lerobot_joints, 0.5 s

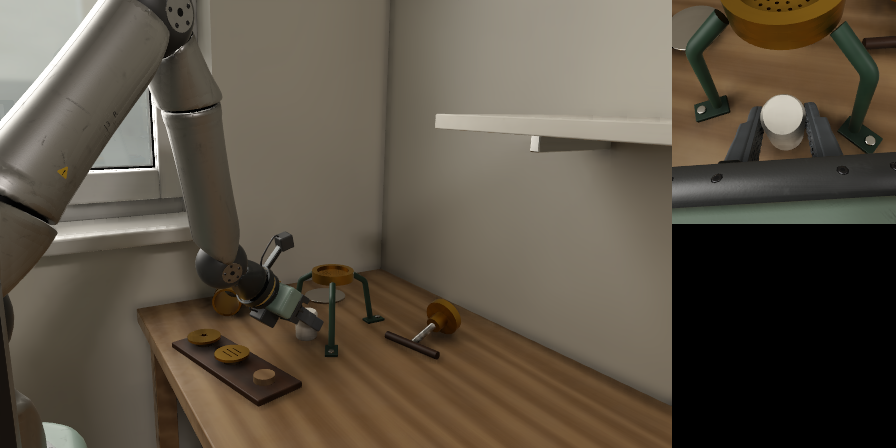R joints 61 35 5 128 -153 37 -13, 300 -490 33, 20 -75 -63, -97 -26 0, 37. Torso joints 531. Base. Camera -499 -80 411, 84 -49 -22, -50 -86 2
{"j1.pos": 61.0, "j2.pos": 35.5, "j3.pos": 5.2, "j4.pos": 128.4, "j5.pos": -152.7, "j6.pos": 37.2, "j7.pos": -13.1, "grip.pos": 34, "t1.pos": 530.7, "forward.pos": 0.0, "left.pos": 0.0, "turn_left.pos": 0.0}

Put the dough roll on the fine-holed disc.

{"j1.pos": 60.6, "j2.pos": 33.6, "j3.pos": 5.1, "j4.pos": 129.6, "j5.pos": -151.9, "j6.pos": 36.6, "j7.pos": -13.5, "grip.pos": 30, "t1.pos": 530.8, "forward.pos": -0.2, "left.pos": 0.0, "turn_left.pos": 0.0}
